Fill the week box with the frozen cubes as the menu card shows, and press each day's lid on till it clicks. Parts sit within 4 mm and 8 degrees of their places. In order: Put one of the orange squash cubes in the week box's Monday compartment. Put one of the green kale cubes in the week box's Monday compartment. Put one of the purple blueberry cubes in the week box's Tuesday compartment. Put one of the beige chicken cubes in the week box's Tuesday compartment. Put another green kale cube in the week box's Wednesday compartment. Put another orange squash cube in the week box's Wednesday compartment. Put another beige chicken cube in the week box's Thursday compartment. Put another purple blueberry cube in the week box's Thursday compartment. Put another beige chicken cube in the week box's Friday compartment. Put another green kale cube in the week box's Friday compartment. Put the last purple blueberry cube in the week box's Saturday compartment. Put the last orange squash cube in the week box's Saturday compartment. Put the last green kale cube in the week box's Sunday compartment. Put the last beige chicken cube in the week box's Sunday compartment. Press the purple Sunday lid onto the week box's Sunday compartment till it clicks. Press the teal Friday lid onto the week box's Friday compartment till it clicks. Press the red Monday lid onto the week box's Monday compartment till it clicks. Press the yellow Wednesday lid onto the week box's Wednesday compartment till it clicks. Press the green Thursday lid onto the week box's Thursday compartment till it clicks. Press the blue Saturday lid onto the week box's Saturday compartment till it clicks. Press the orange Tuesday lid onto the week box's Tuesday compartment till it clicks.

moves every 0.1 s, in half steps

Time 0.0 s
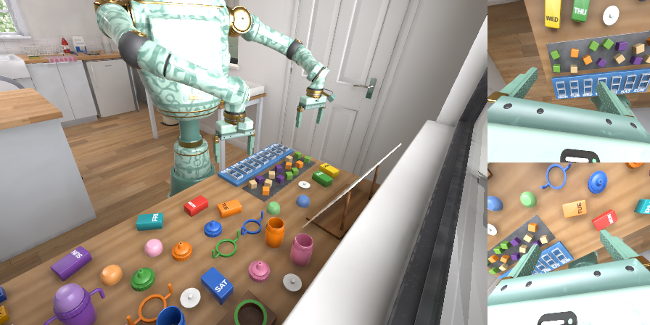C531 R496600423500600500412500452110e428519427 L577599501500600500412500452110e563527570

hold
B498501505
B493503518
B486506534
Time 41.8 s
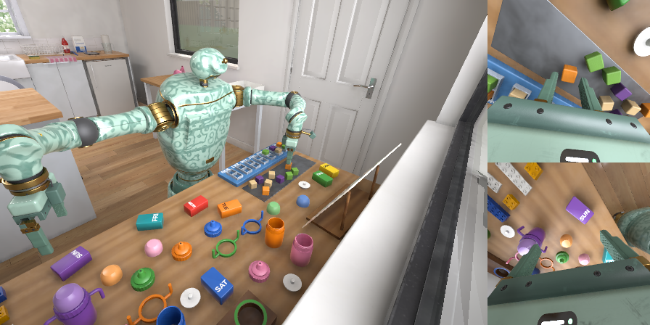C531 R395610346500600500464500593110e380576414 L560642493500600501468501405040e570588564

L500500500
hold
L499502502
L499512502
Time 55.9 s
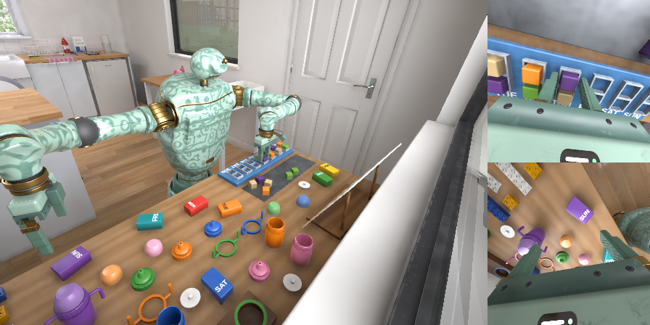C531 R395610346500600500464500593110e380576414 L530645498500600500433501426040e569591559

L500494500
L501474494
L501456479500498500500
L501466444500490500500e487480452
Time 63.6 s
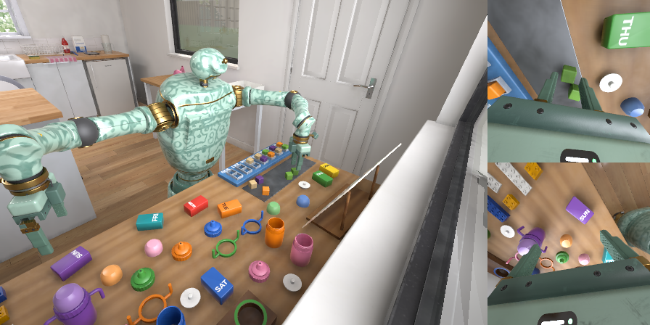C531 R395610346500600500464500593110e380576414 L565642480500600500529500404040e567585553

L501526503
L501530503e500526500
L499526502
L499516502
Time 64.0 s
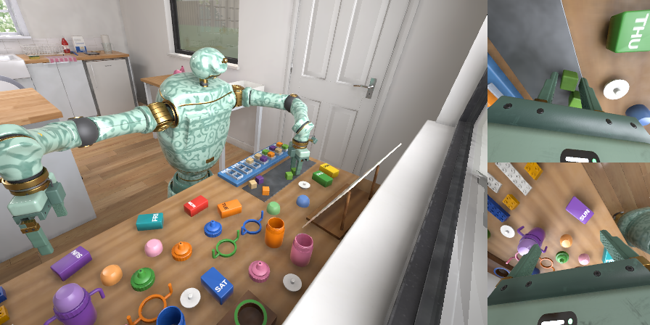C531 R395610346500600500464500593110e380576414 L565649480500600500529500404040e567589553

hold
hold
L499498502500500500482
hold
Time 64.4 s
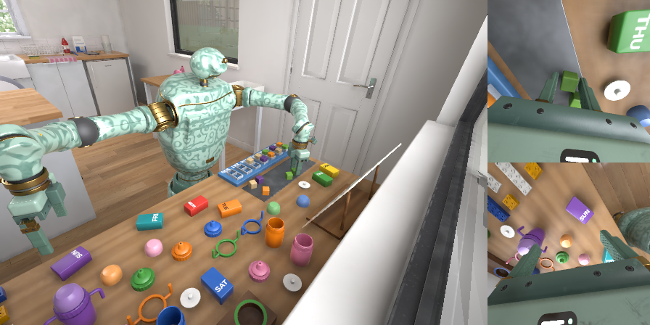C531 R395610346500600500464500593110e380576414 L565649480500600500529500404038e567590553

L500498500
hold
L498494499
L499472502500500500493
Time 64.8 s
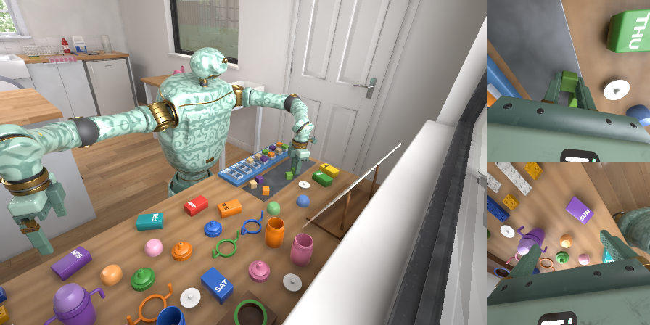C531 R395610346500600500464500593110e380576414 L565648480500600501529501404027e567589553

L496450502500502500504
L484444504500510500500
L469450505501518498500
L455464508500528500500
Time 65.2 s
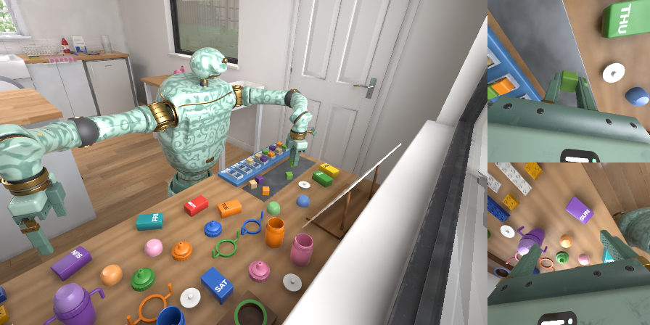C531 R395610346500600500464500593110e380576414 L561637481501600500519500402027e567583553

L444478511500534500500
L439488512500538500500
L437494511502538501500
L435498510502538501500
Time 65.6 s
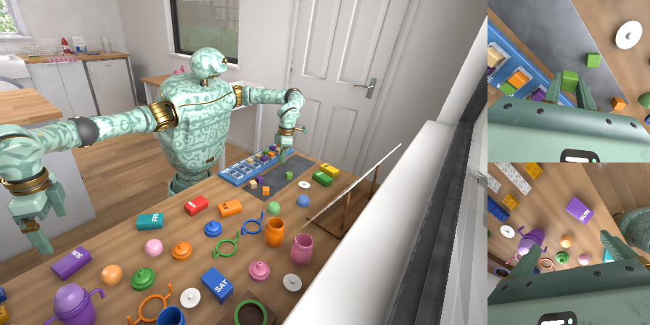C531 R395610346500600500464500593110e380576414 L548635483501600501491501400027e567581553

L435498510500538500500
L437498511500536500500
L437498511501536503500e496510484
L437500511501538503500
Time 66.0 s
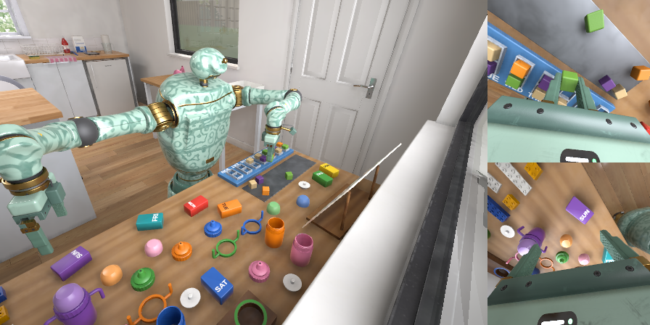C531 R395610346500600500464500593110e380576414 L534635485500600500464500407027e566582550

L438500509500538500500
L441498509500538500500
L444500511500536500500
L460504508500530500500
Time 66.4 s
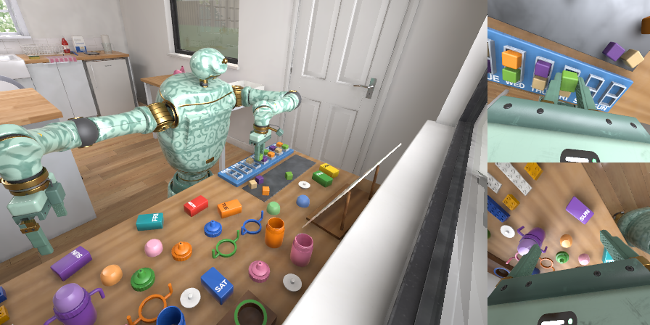C531 R395610346500600500464500593110e380576414 L522635487501600500440501420027e564583546

L474508505500524500500
hold
L497500501500504500500
L500498500
hold
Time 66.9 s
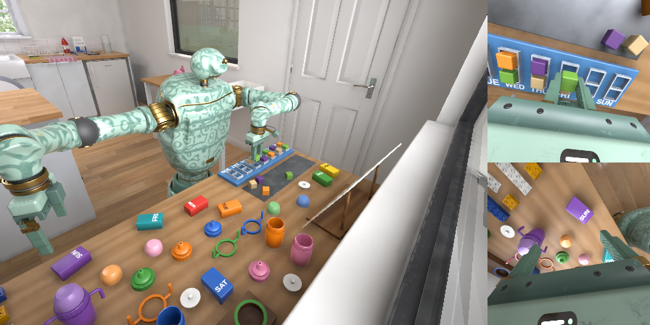C531 R395610346500600500464500593110e380576414 L519636487501600500433501426027e564584544

L499502502
L499518502
L499536502e500536500
L499540502
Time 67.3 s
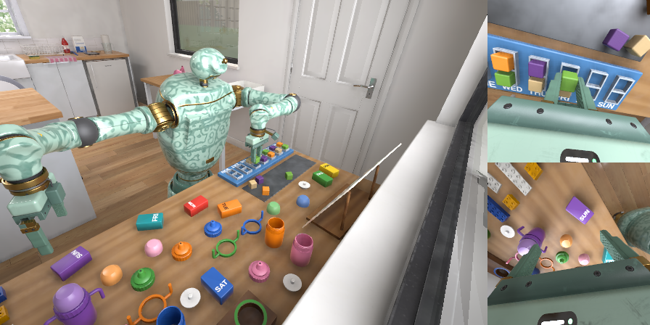C531 R395610346500600500464500593110e380576414 L519639487501600500433501426027e564587544

L500534500500500500512
L500520500
hold
hold
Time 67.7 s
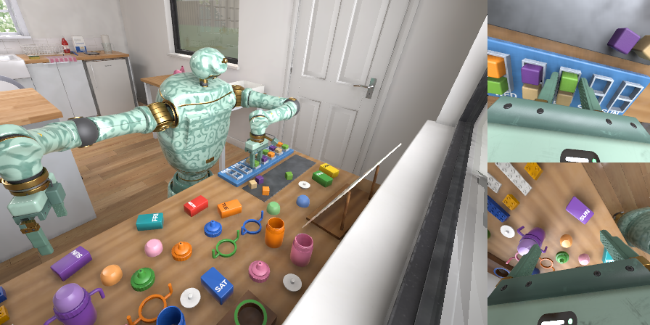C531 R395610346500600500464500593110e380576414 L519645487501600501433501426039e564591544

L499494502
L498478499
L501462491500502500500
L505466456500508500500
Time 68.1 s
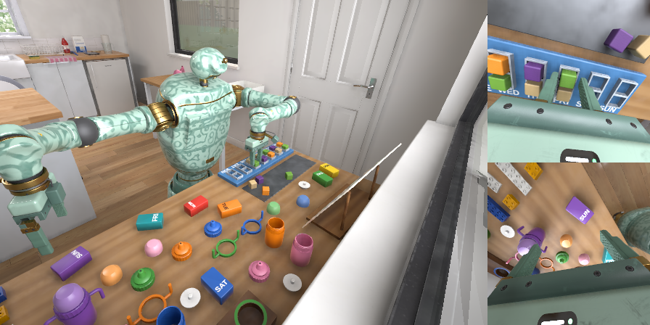C531 R395610346500600500464500593110e380576414 L519641486501600500433501426039e564588543

L510480422500514500500
L511496404500518500500e464518436
L511506404500520500495
L509518426497520501500
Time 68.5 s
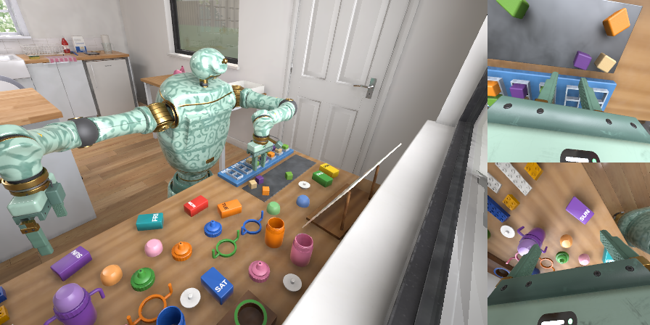C531 R395610346500600500464500593110e380576414 L522639470500600501425501434039e556590530

L506522452497516501500
L502516478498510499500
hold
hold
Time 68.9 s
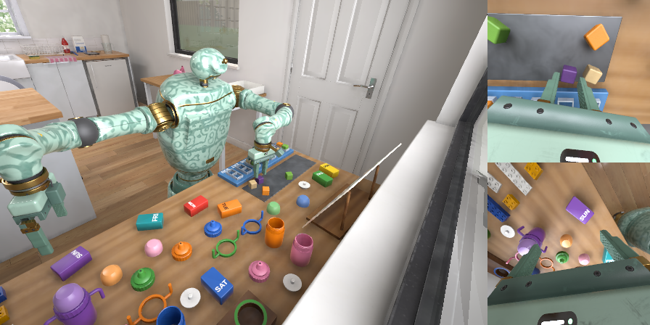C531 R395610346500600500464500593110e380576414 L523642461500600501419501441034e553593526

hold
hold
hold
L502512501
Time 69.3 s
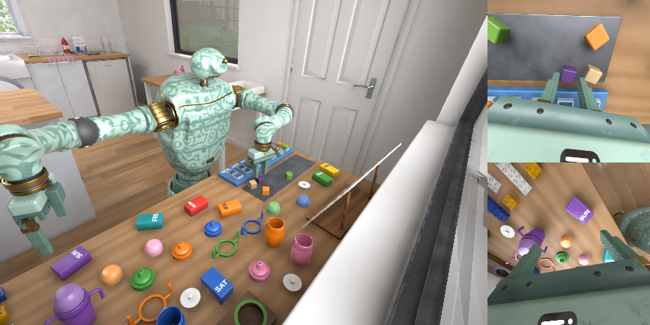C531 R395610346500600500464500593110e380576414 L523642461500600500419501441034e553593526

L503524499
L501530498
L500526500
L499514502
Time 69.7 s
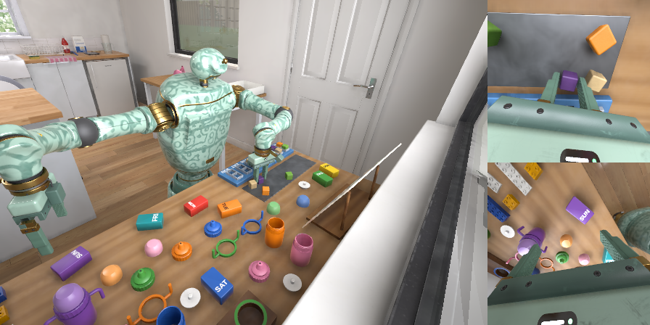C531 R395610346500600500464500593110e380576414 L523648461500600500419501441034e553597527

hold
L499500502
L499500502500500500488
hold
hold
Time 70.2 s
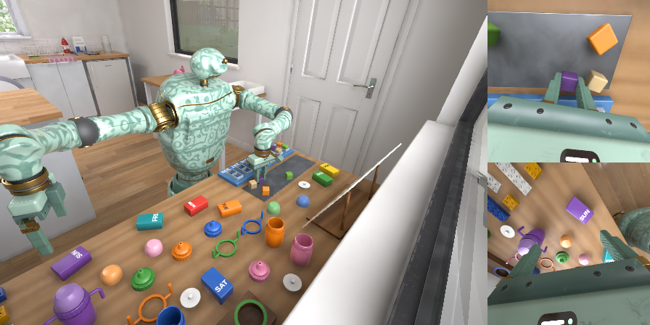C531 R395610346500600500464500593110e380576414 L523649461500600500419501441027e553598527

hold
L500494500500500500493
L500478500500500500504
L498460503
L486444515500496500500
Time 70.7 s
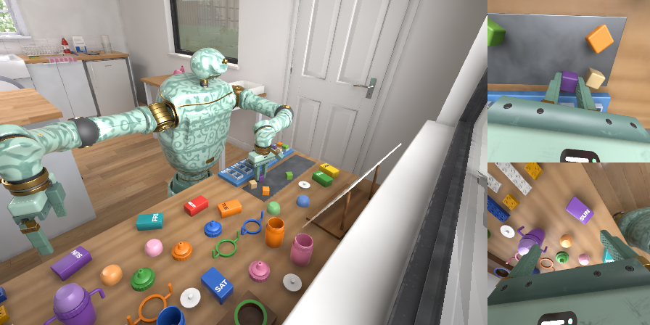C531 R395610346500600500464500593110e380576414 L523644461501600500419501441027e553595527

L471436529500492500500e508454507
L453452547500488500500
L442476561500484500500
L436492567502484501500
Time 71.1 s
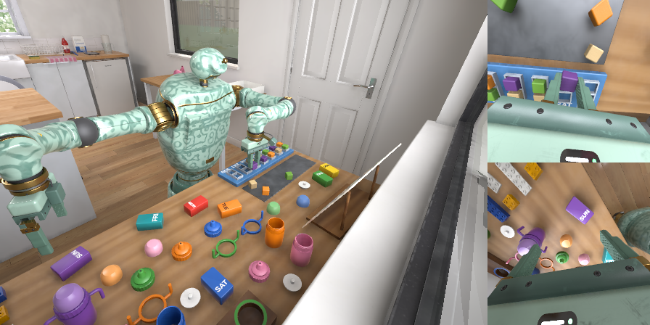C531 R395610346500600500464500593110e380576414 L516635468501600499423500436027e555585529

L436500567502484501500e505480508
L449506553502484501500
L464508537502486501500
L481506519
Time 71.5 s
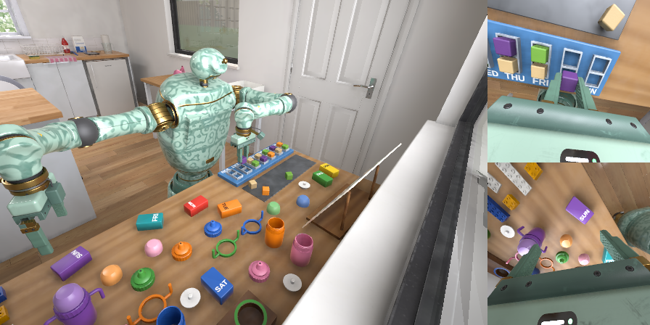C531 R395610346500600500464500593110e380576414 L503635481501600500432501426027e556582530

L493502508
hold
hold
L500518500
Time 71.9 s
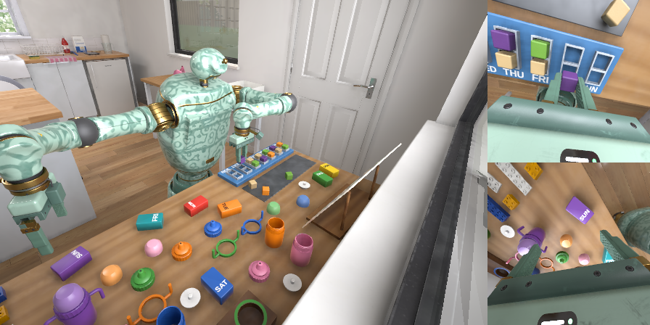C531 R395610346500600500464500593110e380576414 L502636481501600500433501426027e556582530

L500536500500498500500
L500540500
L499534502499500502513
L499520502e501526503
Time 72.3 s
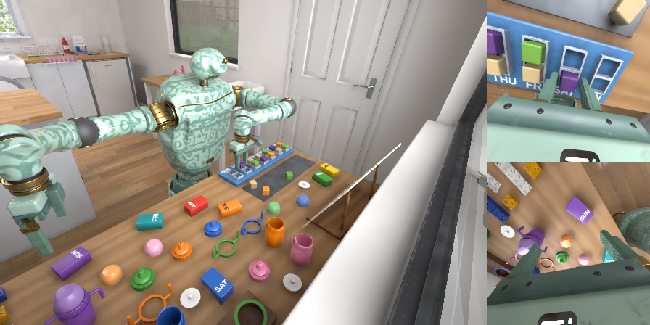C531 R395610346500600500464500593110e380576414 L502644481500600501433500426040e556588530

hold
hold
L500496500
L500480500
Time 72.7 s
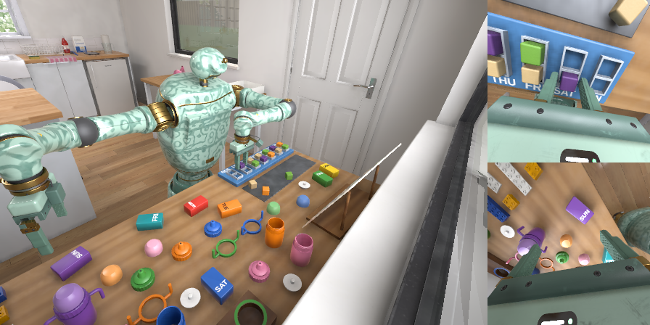C531 R395610346500600500464500593110e380576414 L502644481500600500433500426040e556589530

L503462495498498499500
L517466473498488499500
L535478446500478500500
L543490433502470501500e487498483
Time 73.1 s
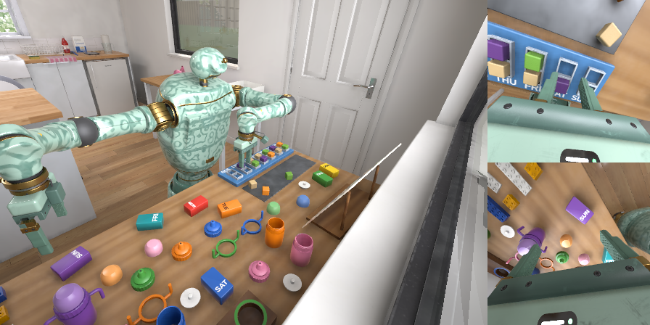C531 R395610346500600500464500593110e380576414 L508638473500600500442500418040e555584529

L544496431500468500500e483502478
L544500431498466499500e481502477
L542498430498466499500e477500472
L542500430498466499500e472502469
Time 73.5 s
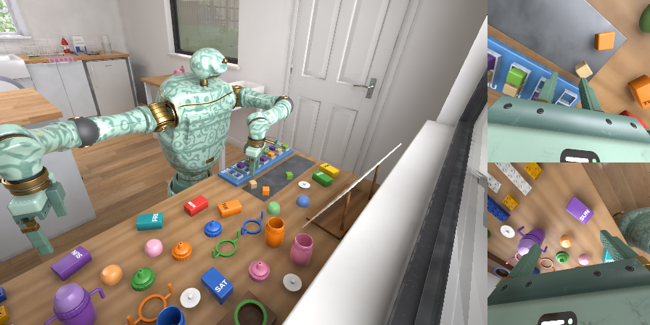C531 R395610346500600500464500593110e380576414 L516638460500600501462501408040e551584524

L544502431498466499500e469504467
L543506433498466499500
L541512436498468499500
L532518451498472499500
